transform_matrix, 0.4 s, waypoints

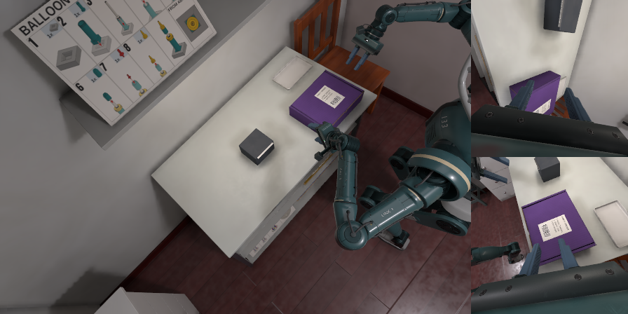R 527 -87 218, 12 63 -77, 98 -19 1, 35. L 469 250 175, 75 -18 -64, 63 -14 77, 60. Base. Camera 138 767 1247, 43 -19 -88, -72 -67 -20
right matrix: 0.139 0.983 0.123 0.527 0.754 -0.186 0.630 -0.087 0.642 0.005 -0.767 0.218; gripper: 0.035
left matrix: 0.226 0.626 0.746 0.469 0.974 -0.140 -0.178 0.250 -0.007 0.767 -0.641 0.175; gripper: 0.060
base: 0.000 0.000 0.000

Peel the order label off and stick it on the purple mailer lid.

done
